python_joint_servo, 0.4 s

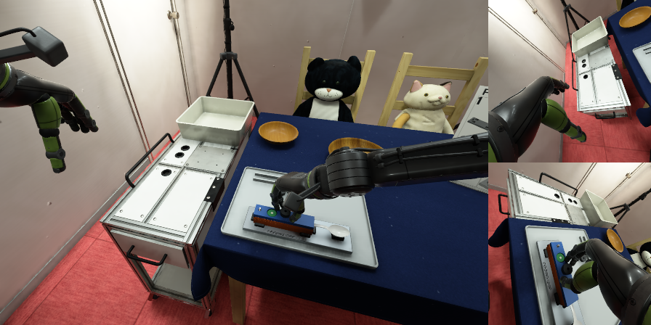R joints 120 50 -131 126 60 -43 64, 441 -155 76, -1 0 -100, 90 43 -1, 31, tips 15 24 124, 24 70 126, 6 70 125, -10 40 65, -22 40 57. L joints 98 55 -60 112 -103 101 -129, 461 242 296, 0 0 -100, -100 0 0, 96, tips 15 12 123, 21 -106 124, 4 -106 125, -13 -107 122, -28 -104 102. Torso joints 267. Base. Camera 106 -11 517, 77 -9 -63, -12 -99 0
right.servo_j([2.091, 0.874, -2.281, 2.197, 1.044, -0.752, 1.126])
right.gripper.move(0.031)
right.move_thumb(0.015, 0.024, 0.124)
right.move_index(0.024, 0.070, 0.126)
right.move_middle(0.006, 0.070, 0.125)
right.move_ring(-0.010, 0.040, 0.065)
right.move_little(-0.022, 0.040, 0.057)
left.servo_j([1.715, 0.967, -1.050, 1.961, -1.793, 1.762, -2.243])
left.gripper.move(0.096)
left.move_thumb(0.015, 0.012, 0.123)
left.move_index(0.021, -0.106, 0.124)
left.move_middle(0.004, -0.106, 0.125)
left.move_ring(-0.013, -0.107, 0.122)
left.move_little(-0.028, -0.104, 0.102)
torso.move(0.267)
base.move(0.000, 0.000, 0.000)

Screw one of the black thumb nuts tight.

right.servo_j([2.084, 0.922, -2.296, 2.048, 1.632, -0.528, 0.149])
right.move_middle(0.006, 0.070, 0.126)
right.move_ring(-0.010, 0.040, 0.066)
right.move_little(-0.022, 0.040, 0.058)
left.servo_j([1.716, 0.966, -1.051, 1.960, -1.793, 1.763, -2.243])
